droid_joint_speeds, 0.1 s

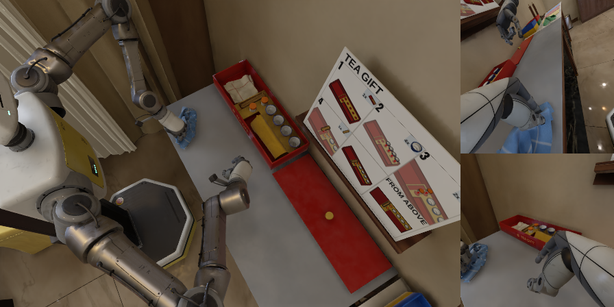R joints 61 81 -91 127 49 -13 75, 531 -197 153, -20 54 -82, 94 35 0, 21, tips 14 24 134, 16 77 135, 7 47 80, -11 44 72. L joints 81 50 -131 129 -12 -38 100, 419 75 39, 0 0 -100, -55 84 0, 0, tips 17 -42 135, 18 -57 136, 7 -48 68, -11 -47 60. Torso joints 758. Base. Camera 405 -563 1169, 14 37 -92, 87 -48 -6

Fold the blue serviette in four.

[-0.02, -0.01, 0.01, -0.01, -0.02, 0.01, 0.00, 0.80, 0.000, 0.000, 0.000, 0.000, 0.000, 0.000, 0.000, 0.000, 0.000, 0.000, 0.000, 0.000, 0.27, 0.07, -0.06, 0.14, 0.15, 0.09, 0.04, 1.00, 0.000, 0.000, 0.000, 0.000, 0.000, 0.000, 0.000, 0.000, 0.000, 0.000, 0.000, 0.000, 0.008, 0.000, 0.000, 0.00]
